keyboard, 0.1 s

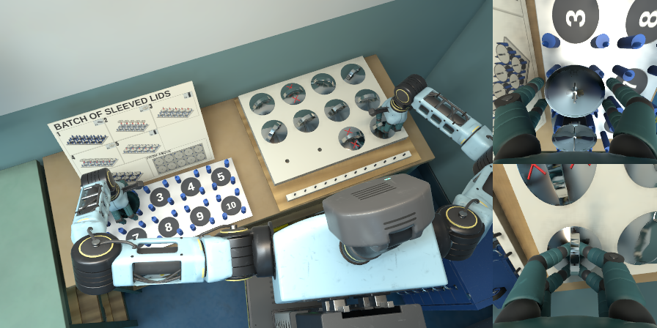R 468 1180 594, 0 100 0, -19 0 98, 0, tips 18 -5 130, 19 6 130, -19 5 129, -19 -7 129. L -379 1185 318, 3 100 1, 34 0 -94, 88, tips 19 52 131, 19 -52 131, -19 -52 131, -19 52 131. Base. Camera 2057, 0 93 36, 100 0 0

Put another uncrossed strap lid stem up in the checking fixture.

R> r3 L> r3
